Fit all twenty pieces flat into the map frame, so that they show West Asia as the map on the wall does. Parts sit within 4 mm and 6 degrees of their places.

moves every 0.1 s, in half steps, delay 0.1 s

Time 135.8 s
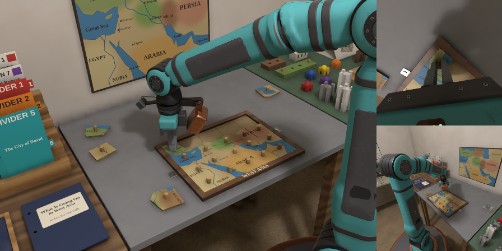C534 R476674483500600500508500600022

hold
R502486500500500500506
R502466500
R492454503
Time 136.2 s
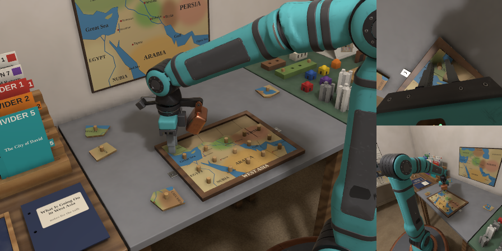C534 R476674483501600500509500600028

R477452510500498502500
R442464527500496500500
R400478549500494500500
R365490565500492500500
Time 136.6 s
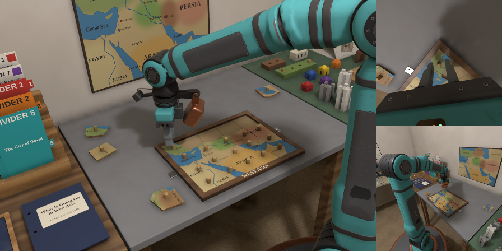C534 R473668485500600500508500600028

R347496573500492500500
R338496576500492502500
R338498578500492502500
R337498579500492502500
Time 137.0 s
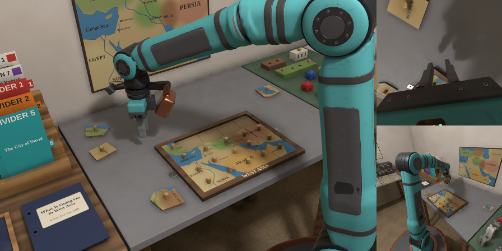C534 R451667495501600500504500600028

R336498579500492502500
R347502573500492502500
R366508561502492502500
R400512548502494502500
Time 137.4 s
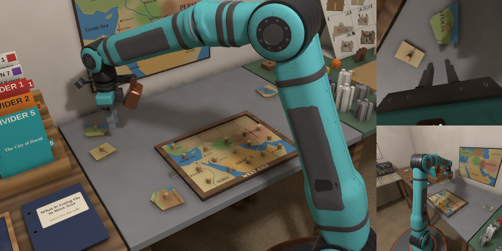C534 R426667508501600499500501600028

R434512531
R462510519
R482508507
R494506502
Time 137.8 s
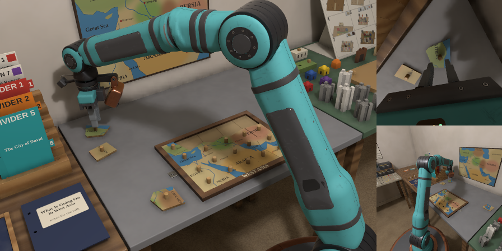C534 R412669514500600500497500600028

hold
hold
hold
hold
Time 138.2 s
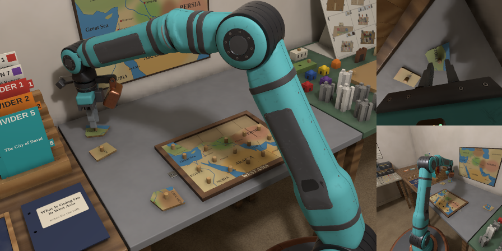C534 R411670515500600500497500600028

R500512500
R498526502
R498532502
R500526500
R500514500
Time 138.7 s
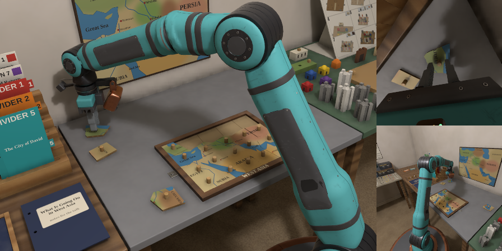C534 R411674515500600500497500600028

hold
hold
R502498498500500500472
R502496498
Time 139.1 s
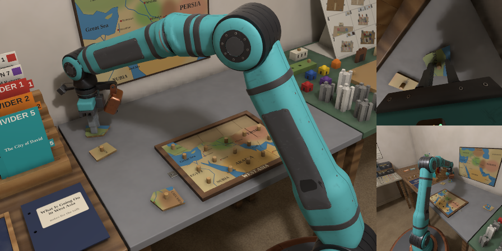C534 R411676515500600500497500600028

hold
hold
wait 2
R502470498
R506444498500498500500
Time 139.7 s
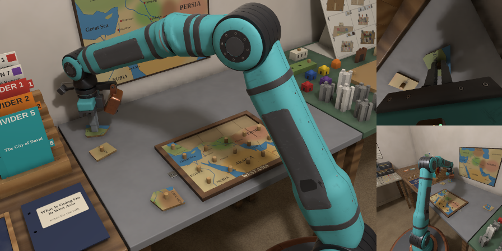C534 R411676515500600500497500600011

R520432493500496500500
R542438487500490500500
R583460475500480500500
R622476464500472500500
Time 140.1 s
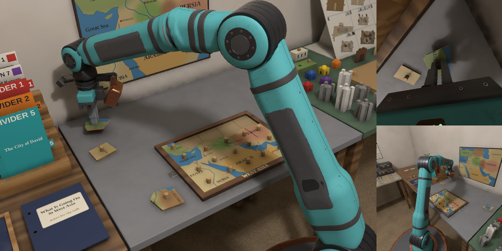C534 R413668514500600500495500600011

R650486455500464500500
R663492450500462500500
R667498448500460500500
R669498449500462498500
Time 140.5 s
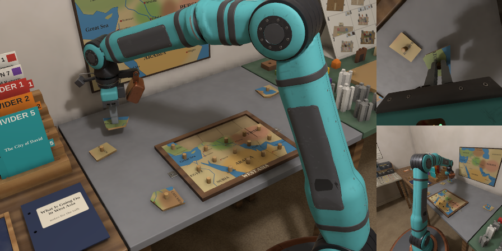C534 R433665509500600500478500598011

R670498450501460498500
R669498449501460498500
R668498450500460500500
R666500451500462500500
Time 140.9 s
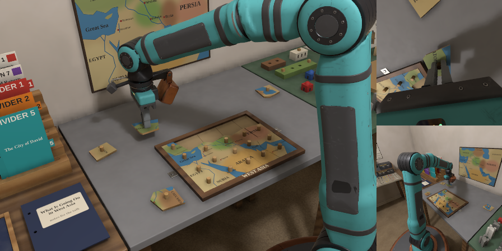C534 R459665501500600500458500591011

R648508456500466500500
R623520462501472498500
R587524474499480497500
R554524482500486497500
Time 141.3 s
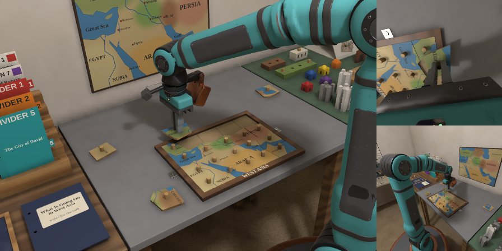C534 R482667494499600500442499581011

R529518492
R514514496
R507508498
hold
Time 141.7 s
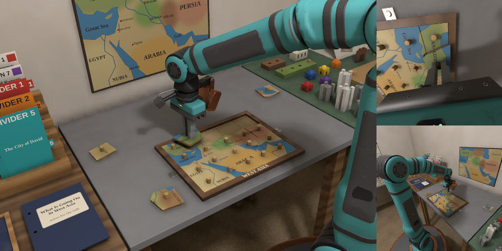C534 R489670492500600500437500578011

hold
hold
hold
R500502497
R500506497
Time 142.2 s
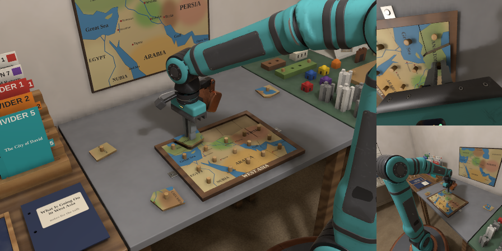C534 R489671492500600500437501578011

R501512496
R503514497
R500514497
R498512499
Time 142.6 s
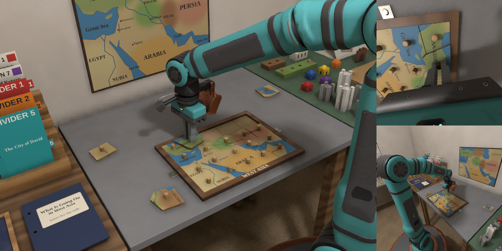C534 R489673492501600500437501578011

R497506497
R500502497
hold
hold
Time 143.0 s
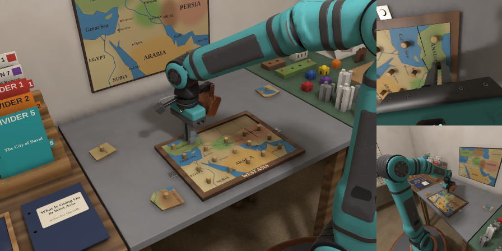C534 R489675492500600500437500578011

hold
R501500498500500500512
hold
hold
hold
